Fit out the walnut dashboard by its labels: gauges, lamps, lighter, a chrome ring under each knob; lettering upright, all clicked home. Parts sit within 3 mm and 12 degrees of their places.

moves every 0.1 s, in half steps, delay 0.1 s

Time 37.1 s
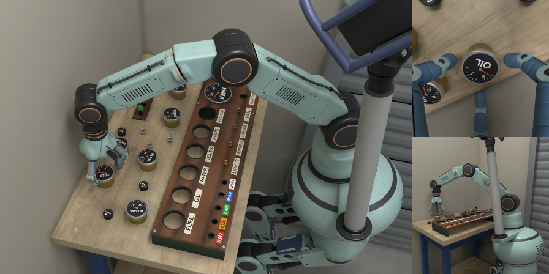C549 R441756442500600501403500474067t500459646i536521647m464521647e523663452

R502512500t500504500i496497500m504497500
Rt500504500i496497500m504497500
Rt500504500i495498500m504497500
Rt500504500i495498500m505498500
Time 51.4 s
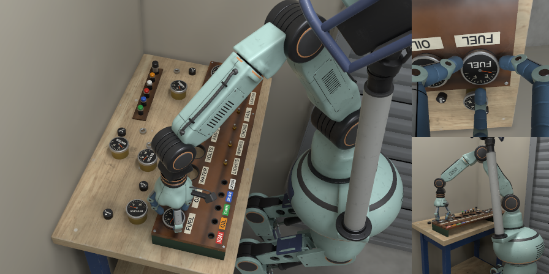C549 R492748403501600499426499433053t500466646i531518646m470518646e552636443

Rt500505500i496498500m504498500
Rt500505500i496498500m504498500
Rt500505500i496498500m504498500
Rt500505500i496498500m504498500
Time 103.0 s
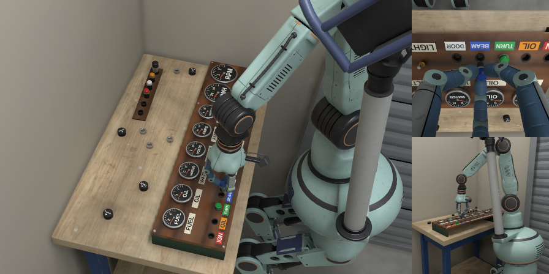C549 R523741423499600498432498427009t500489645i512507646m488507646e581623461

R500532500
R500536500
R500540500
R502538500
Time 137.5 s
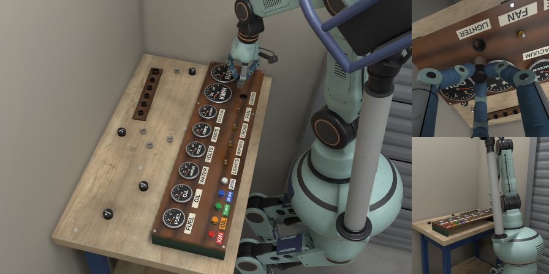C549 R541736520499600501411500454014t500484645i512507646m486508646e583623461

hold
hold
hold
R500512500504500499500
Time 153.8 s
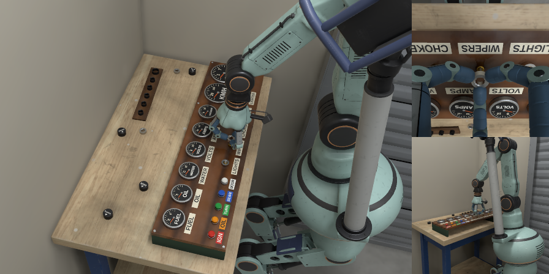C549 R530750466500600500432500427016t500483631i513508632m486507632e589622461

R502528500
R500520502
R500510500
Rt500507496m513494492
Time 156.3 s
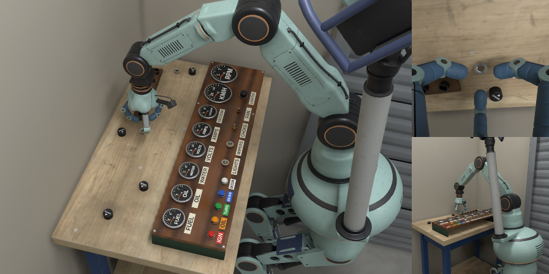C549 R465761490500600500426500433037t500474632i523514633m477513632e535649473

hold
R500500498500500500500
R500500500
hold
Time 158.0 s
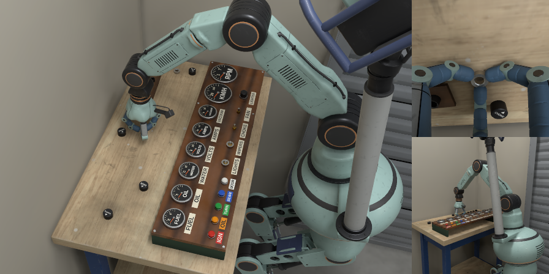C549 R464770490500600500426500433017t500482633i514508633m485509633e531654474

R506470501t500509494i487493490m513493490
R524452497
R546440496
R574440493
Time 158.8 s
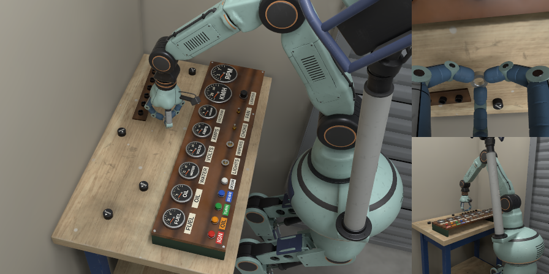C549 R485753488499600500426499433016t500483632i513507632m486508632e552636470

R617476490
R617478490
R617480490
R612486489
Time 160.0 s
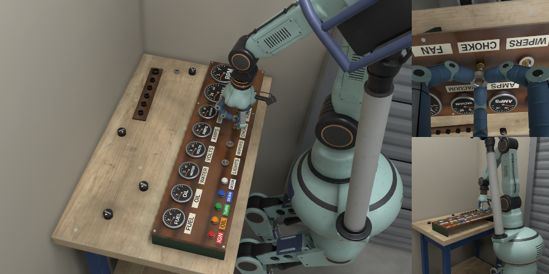C549 R534746483500600500426500433016t500483632i513507632m486508632e591622458

R499526496i487495491
R500532498
R500532500
R500528500
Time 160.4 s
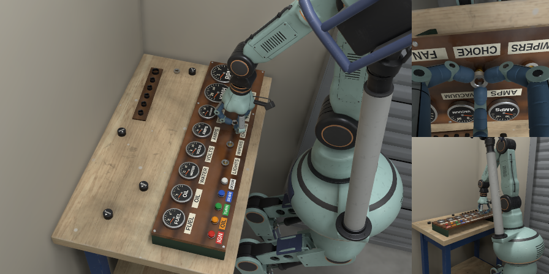C549 R534751483500600500426500433016t500483632i513507632m486508632e587622460

R500520500
R500512500
hold
hold
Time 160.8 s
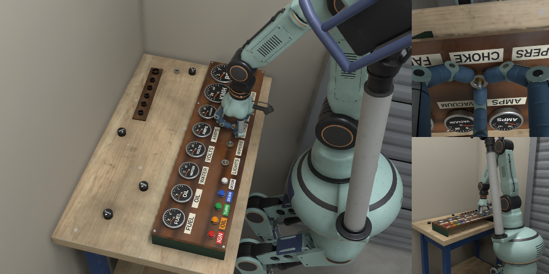C549 R534755483500600500426500433016t500483632i513507632m486508632e583623462

hold
R500500500t500504498i493497496m506496496
R500496500t500501500i499500500m501500500
R500484500t500498500i502501500m498501500
R498468502t500495500i504502500m497502500
R493458514t500490500i510506500m492504500
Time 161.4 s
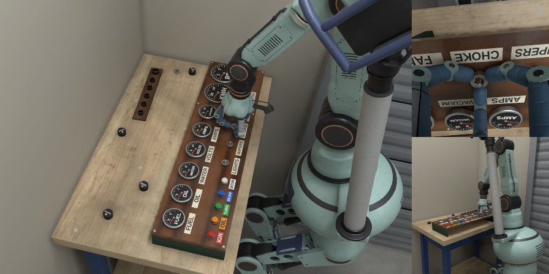C549 R534754483500600500426500433018t500482632i514507632m485509632e584623461

R482456531500502500500m492504500
R464468559500504500500t500496500m495503500
R449484583500506500500i502502500
R442500597500506498500
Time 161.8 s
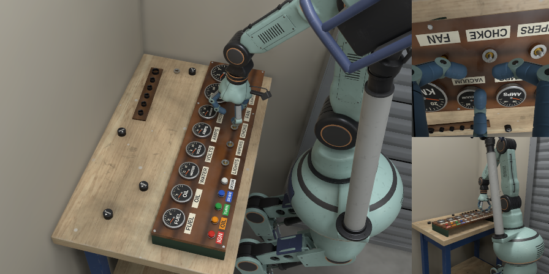C549 R530745490499600500425500434036t500473632i523513632m477513632e586622460

R441508600502506500500
R441514602502506502500
R441516604502506500500
R440516604502508500500
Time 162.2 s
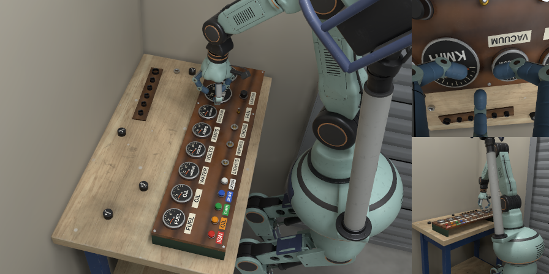C549 R517746512500600500422500438036t500473632i523513632m477513632e570627471

R439518602502508502500
R441518600502506502500
R439518602502506502500
R439522602500508502500
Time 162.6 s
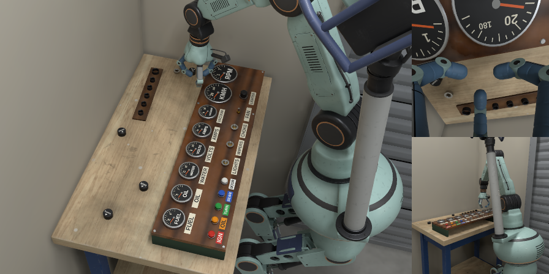C549 R504750535501600500419500442036t500473632i523513632m477513632e556637486

R441530600500508502500
R448538588502506502500
R455546574502504502500
R469544546
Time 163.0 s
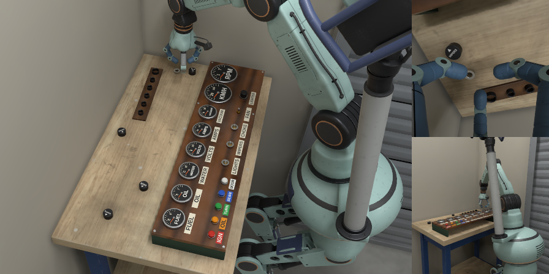C549 R492756556501600499416500446036t500473632i523513632m477513632e545652501

R484536522
R495520505
hold
hold
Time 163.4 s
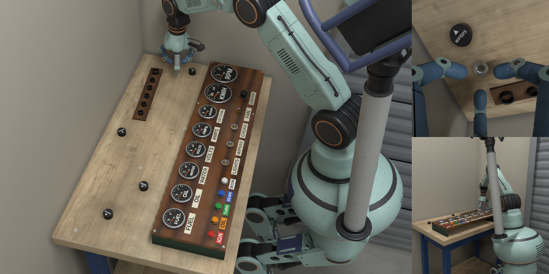C549 R488763563500600500415500447036t500473632i523513632m477513632e541660506

hold
R498518500t500506500i496497500m504498500
R498534500
R500534500i496497500
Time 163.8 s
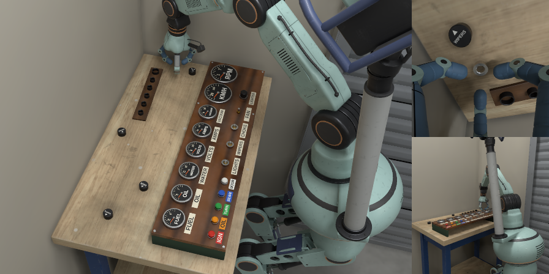C549 R488765562500600500415500447035t500475632i522513632m478513632e541661506

R500522500t500503500i496498500m504498500
R500514500i496498500m504498500
Rt500502500i496498500m504498500
Rt500503500i496498500m504498500
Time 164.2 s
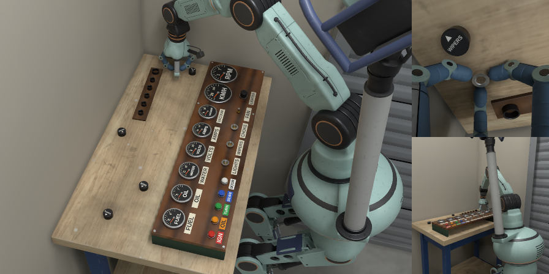C549 R488770563500600500415500447023t500480632i517510632m483510632e540663508

Rt500503500i496498500m504498500
Rt500504500i496498500m504498500
R500498500t500502498i496498497m504497497
R502486498t500505496i491495493m509495493
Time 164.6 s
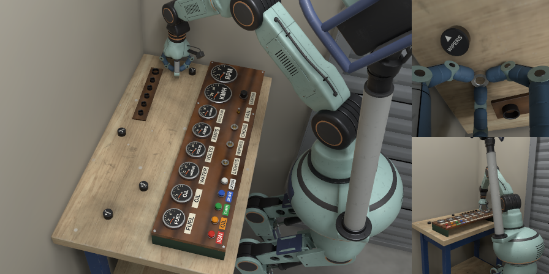C549 R488770563500600500415500447017t500483633i514508633m486509633e540663508

R503470495t500508493i487493489m513492489
R511450487500498500500t500508495i488493491m512493491
R521434475i488494492
R537436455500496500500
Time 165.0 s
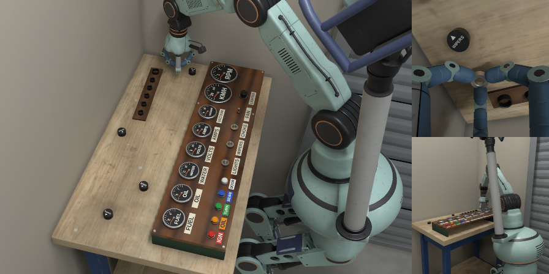C549 R490762560500600500416500446016t500483631i514507631m486508631e542659505

R550446439500494498500
R561458425500492498500
R569470415498492498500
R574478409498492500500
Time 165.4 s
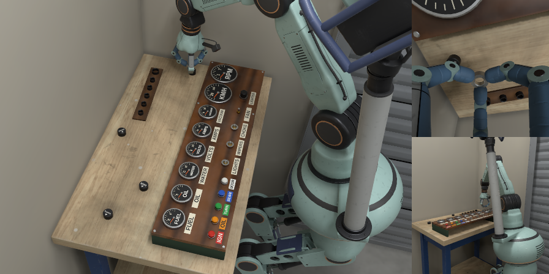C549 R501751546500600501418500442016t500483631i514507631m486508631e551644494

R575484407500492500500
R574488409500494498500
R572490410499492496500
R574490409498492498500
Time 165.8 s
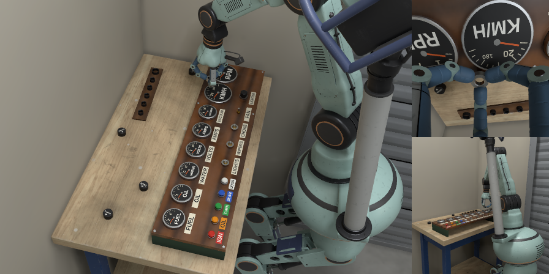C549 R517748526499600501421500438016t500483631i514507631m486508631e564631479

R576490409498492498500
R572490412500494498500
R562494422500496498500
R545500445498496498500
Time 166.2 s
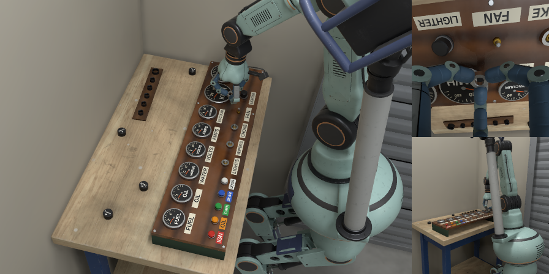C549 R533745507500600501425500434016t500483631i514507631m486508631e579624465

R527504467
R511504485
hold
R500500500
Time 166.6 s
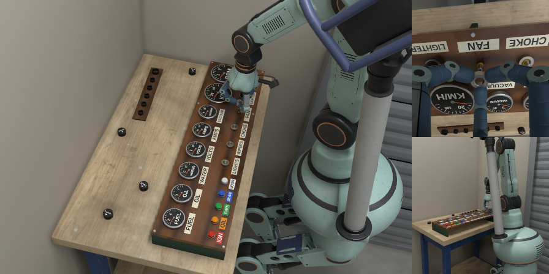C549 R538746500500600500426500433016t500483631i514507631m486508631e586622460

hold
R500502500
R500512500
R500524500
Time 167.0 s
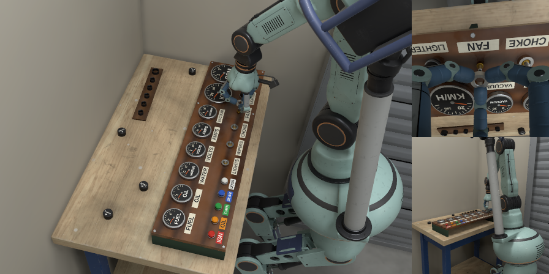C549 R538746500500600500426500433016t500483631i514507631m486508631e586623460

R498532500
R500534498
R500528500
R500520500
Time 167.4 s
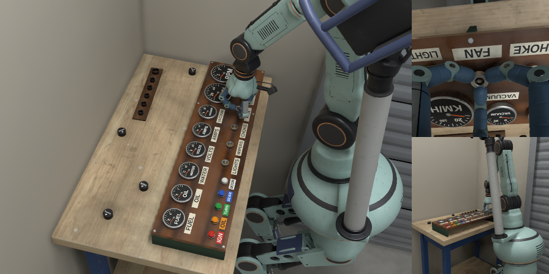C549 R538753500500600500426500433016t500483631i514507631m486508631e581624463

R500512500
hold
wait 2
R500500500t500504498i494497497m506496497
R500496500t500500501i499500500m501500500
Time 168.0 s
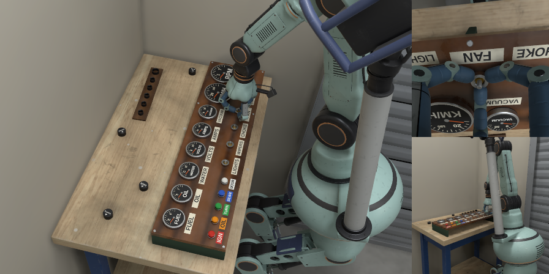C549 R538755500500600500426500433016t500483631i514507631m486508631e579624465

R500482500t500498500i502501500m498501500
R498468498t500496500i504502500m496502500
R485456487500498500500t500490500i510506500m491505500
R469454470500492500500t500489500i510506500m490505500
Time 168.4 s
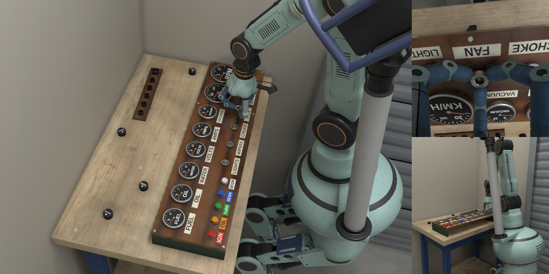C549 R537750500500600500426500433022t500480632i516509632m484510632e582623463

R445466447500482500500t500493500i507505500m493504500
R424482427500472500500t500498500
R414496417498464500500i501501501
R411504414498460500500m500500501
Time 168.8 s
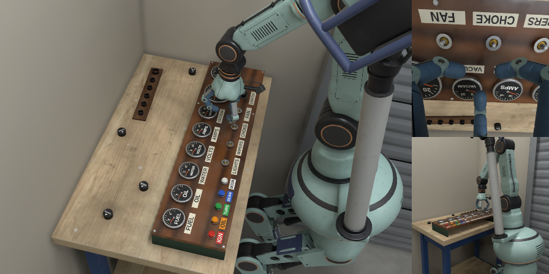C549 R524744487501600501438501422040t500471632i524514632m475514632e585623461

R411510414498460500500
R409512414498460500500
R411512416498460502500
R411512416498460502500
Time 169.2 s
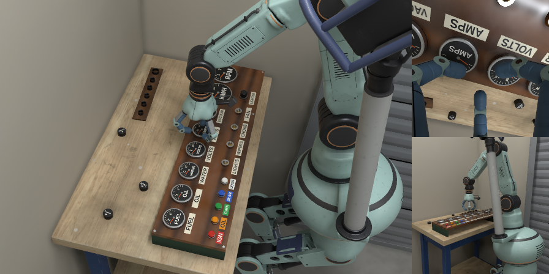C549 R504746468501600501463501407041t500472632i525514633m475514633e572626463

R408514412498460502500
R409514414498460500500
R409514414498460500500
R409514414498460500500
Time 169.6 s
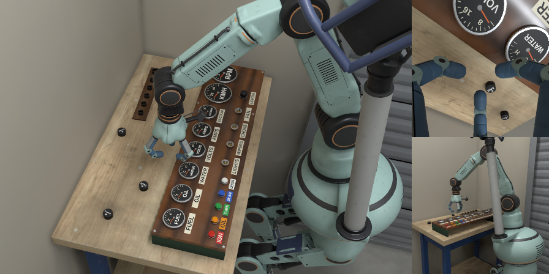C549 R485748449501600501493501400041t500472632i525514633m476514633e556632459

R411514416497460503500
R411514416497460503500
R411516416498460502500
R411524416500462502500
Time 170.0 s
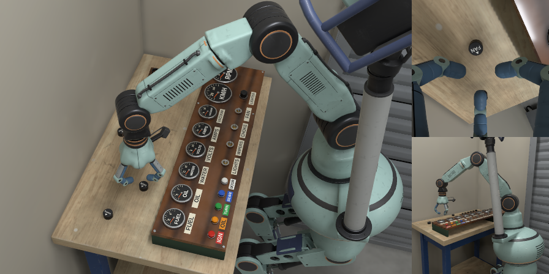C549 R465751431500600500523500403041t500472632i525514633m476514633e540643451

R417536422498468500500
R430544436498476500500
R454542459498486502500
R477536481
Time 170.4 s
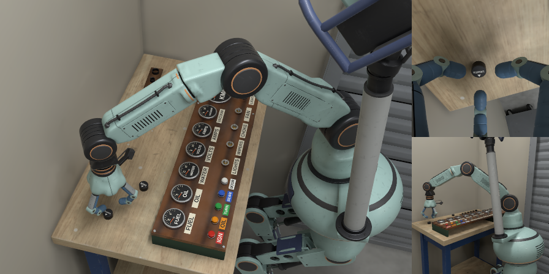C549 R449759415501600500543500410041t500472632i525514633m476514633e526660441

R493522495
hold
R500502500
R500500500
R500504500t500505501i495497500m505497500
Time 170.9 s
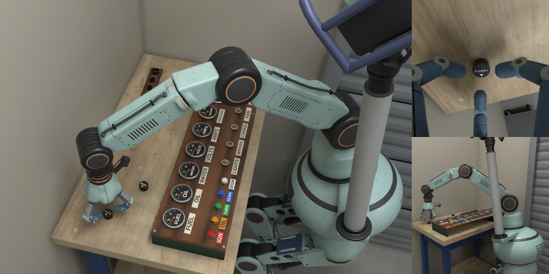C549 R447763414500600500544500410041t500472632i525514633m476514633e523665440

R500518500
R500532500m505497500
R500534500t500503500i495497500m505497500
R500526500t500503500i495497500m505497500
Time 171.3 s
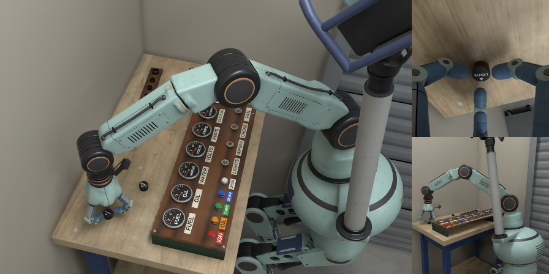C549 R447766414500600500544500410031t500476633i521512633m480511633e522666439

R500512500t500503500i495497500m505497500
Rt500504500i495497500m505497500
Rt500500499i499499499m501499499
R500502500t500508494i488493491m512493491
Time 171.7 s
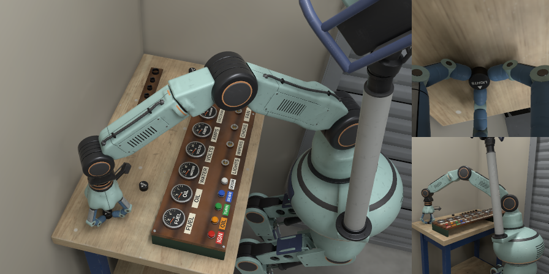C549 R447770414500600500544500410022t500479633i517509633m484509634e521668439

Rt500517487i477487479m523487479
R500498500t500522483i472484471m528485471
R502484502i473485474m527485473
R507468503500502500500t500521484
